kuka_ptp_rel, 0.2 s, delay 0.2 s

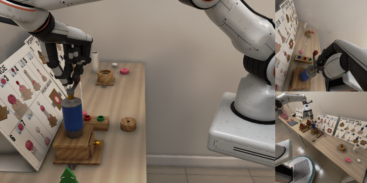R joints -44 45 53 -92 147 71, 579 315 275, 0 -12 -99, -1 -99 12, 6, tips 22 53 176, 33 78 177, 8 83 177, -15 61 79, -31 59 72. Torso joints 521. Base. Camera 105 914 606, 35 -82 -45, -91 -40 2

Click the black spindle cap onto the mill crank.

PTP_REL {A1 -0.03, A2 0.16, A3 -0.12, A4 0.03, A5 -0.01, A6 0.06}
GRIP(0.0)
